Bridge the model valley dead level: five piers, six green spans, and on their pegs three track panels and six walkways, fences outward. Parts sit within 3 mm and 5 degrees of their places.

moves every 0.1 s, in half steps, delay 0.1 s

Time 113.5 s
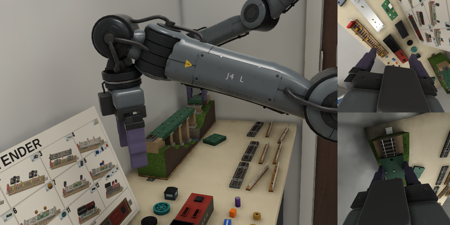C518 R519599588500600500592500461053e568515524 L477566394500600500467500595094e558540368

R500510502
R500508500
hold
hold
R502504500500500500513
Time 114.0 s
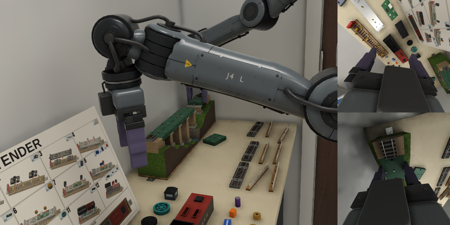C518 R518601589500600500592500460053e568514525 L477566394500600500467500595094e558540368

hold
hold
hold
R500498500
R500490500
R500478500500500500503
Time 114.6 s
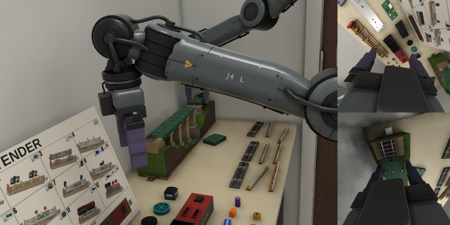C518 R519601589500600500592500460066e568514525 L477566394500600500467500595094e558540368

R502460500
R502448493500502500500
R510460468500506498500
R521482439500514498500
R531504413500522500500
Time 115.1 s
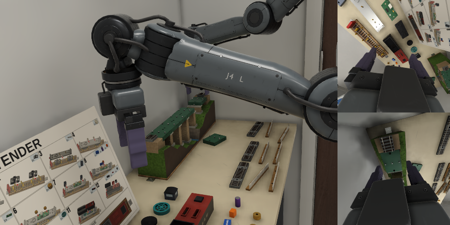C518 R520591586500600500591500459069e571519521 L477566394500600500467500595094e558540368

R537524402500528500500e561562447
R535546404498530499500e555554440
R533566413498528499500
R528580425500522500500
R523586436500516500500
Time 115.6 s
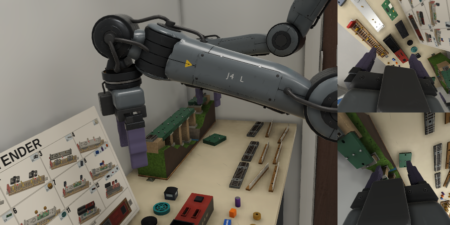C518 R529600562500600500578500437069e583534504 L477566394500600500467500595094e558540368

R517578452500512498500
R513566470
R507546486500502500500
R503530495
hold
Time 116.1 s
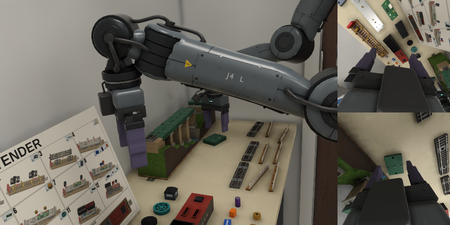C518 R533619550500600500572499430069e582535489 L477566394500600500467500595094e558540368

R500502500
R500500500
hold
hold
R500504500
R500508500
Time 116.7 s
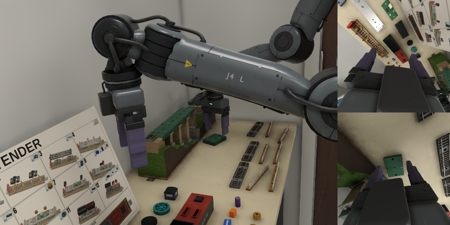C518 R533621550500600500572500430069e581535489 L477566394500600500467500595094e558540368

R500516502
R500524502
R500526500
R500524500
R500518500
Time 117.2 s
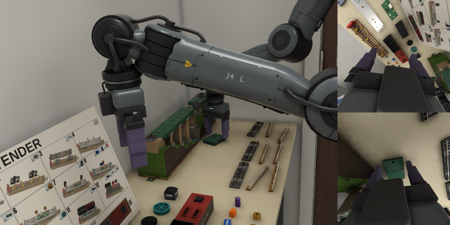C518 R533625550500600500572499430069e580535490 L477566394500600500467500595094e558540368

R500510500500500500475
R500504500
hold
hold
hold
